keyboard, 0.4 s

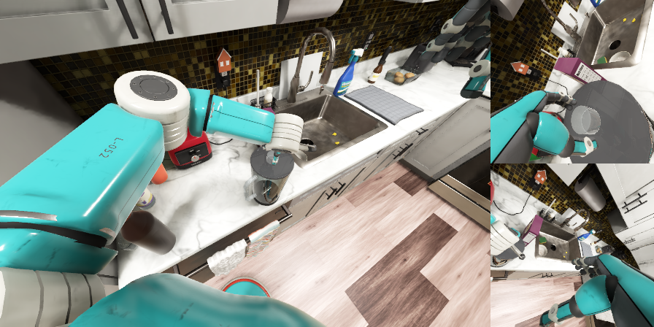R 182 59 157, 0 100 0, 29 0 96, 63, tips 10 -8 81, 14 69 82, 3 70 83, -8 70 80, -19 69 68. L 75 338 305, 0 100 1, 4 1 -100, 46, tips 10 -3 82, 16 -59 83, 4 -59 83, -6 -26 43, -14 -26 39. Camera 560, 0 78 63, 100 0 0

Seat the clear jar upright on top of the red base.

L> r24
